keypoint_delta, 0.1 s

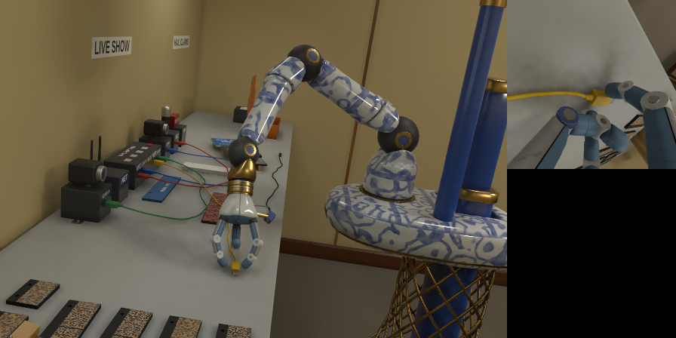R 17 495 1002, 3 84 -54, 3 -54 -84, 39, tips 0 29 102, 23 14 146, -23 13 147. Base. Camera 508, 3 27 96, 99 -12 0

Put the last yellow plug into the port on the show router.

R500502500500503504500498496t500500500i500500500m500500500 B500500500
